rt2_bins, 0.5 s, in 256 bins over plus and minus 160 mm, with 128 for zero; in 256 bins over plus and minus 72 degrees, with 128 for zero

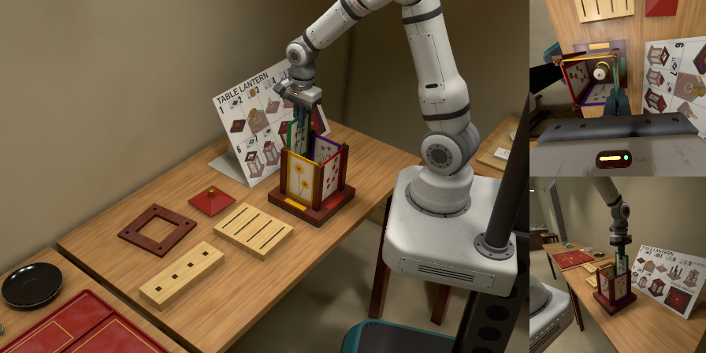R 464 -158 252, 0 -1 -100, 92 -40 0, 2. Base. Camera 150 1284 1193, 22 -76 -61, -96 -28 0

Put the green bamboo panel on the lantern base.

0 128 128 71 128 128 128 254 128 128 128
